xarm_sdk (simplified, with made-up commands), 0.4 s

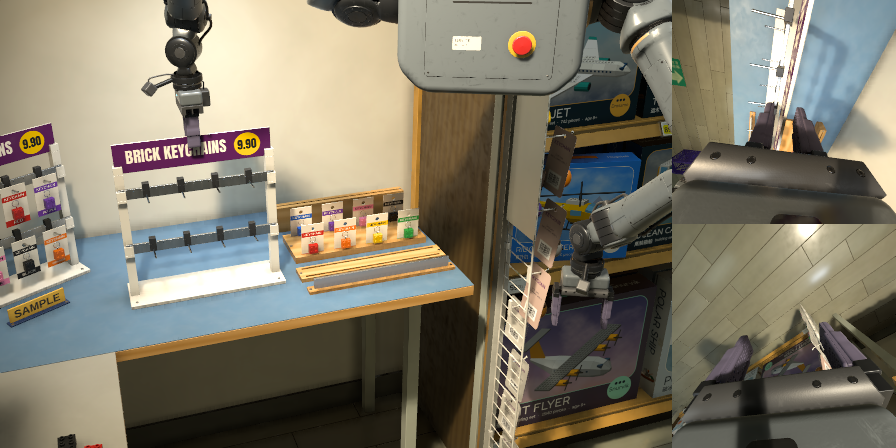R 49 -240 27, 0 0 -100, 0 100 0, 94. L 142 649 376, 0 0 -100, 89 46 0, 28. Base. Camera -1506 30 992, 89 16 -44, 17 -99 -1
right.set_servo_cartesian([49.4, -239.9, 26.8, -180.0, -0.1, 179.9])
right.set_gripper_position(850)
left.set_servo_cartesian([141.6, 649.5, 375.6, 179.9, -0.1, 117.5])
left.set_gripper_position(252)
base.move(0.0, 0.0, 0.0)

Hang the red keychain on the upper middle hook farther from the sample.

left.set_servo_cartesian([138.2, 637.5, 405.0, 179.6, 0.3, 118.5])
left.set_gripper_position(361)
base.move(-0.1, 0.0, 0.0)
